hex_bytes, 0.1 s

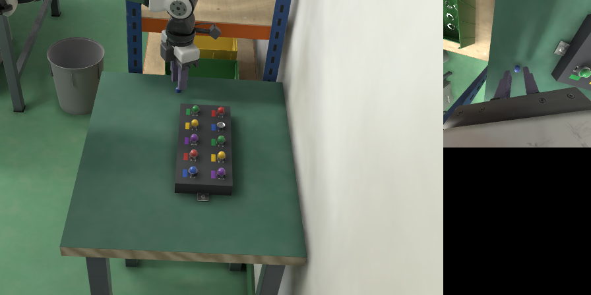R -36 867 1140, 0 100 0, 51 0 -86, 26. Camera 1701, 6 69 72, 100 -8 0

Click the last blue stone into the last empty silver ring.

800800827800800800C46
